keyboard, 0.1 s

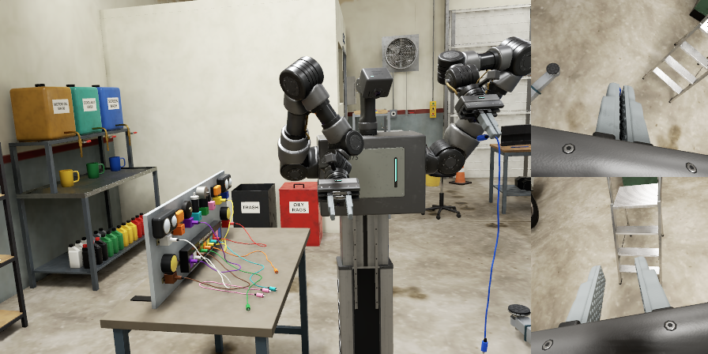R 179 311 1160, -6 47 -88, -100 0 7, 33. L 597 130 1227, 13 71 -69, -98 0 -19, 3. Base. Camera 1584, -1 17 98, 100 5 0

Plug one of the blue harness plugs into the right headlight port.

B -1 0 0.0
